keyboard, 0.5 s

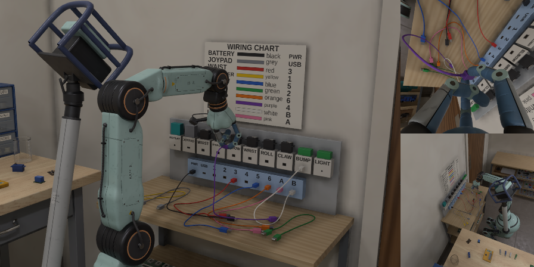R 93 392 1563, 20 92 32, 50 -38 77, 20, tips 0 28 100, 13 2 141, -13 2 142. Base. Camera 652, 0 22 98, 100 -1 0

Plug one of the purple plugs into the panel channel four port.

> d16 f92 w67 i5 e1 l2 x15
